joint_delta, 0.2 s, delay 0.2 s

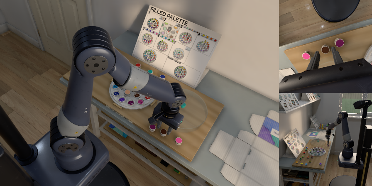R joints 40 25 102 0 53 -40, 348 -239 66, 0 1 -100, 0 100 1, 38. Torso joints 418. Base. Camera -134 -400 867, 55 34 -76, 58 -81 6

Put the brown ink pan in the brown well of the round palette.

R498520509500471502500 B500500500
